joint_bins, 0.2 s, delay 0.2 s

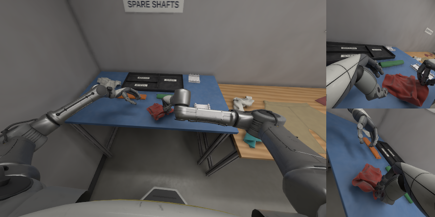R joints 56 34 -72 113 30 -69 61, 602 28 86, 3 2 -100, 85 53 3, 0, tips 16 37 133, 25 49 134, 7 52 136, -11 52 131. L joints 31 57 -33 99 96 -41 25, 658 235 112, -16 -75 -64, -98 21 0, 40, tips 14 -23 134, 25 -79 135, 7 -79 135, -11 -79 131. Torso joints 834. Base. Head 5 48. Camera 135 9 630, 66 6 -75, 9 -100 0

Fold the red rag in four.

133 129 132 128 135 126 126 0 128 128 128 128 128 128 128 128 128 128 128 128 128 128 128 128 128 128 128 98 128 128 128 128 128 128 128 128 128 128 128 128 128 128 128 128 128 128
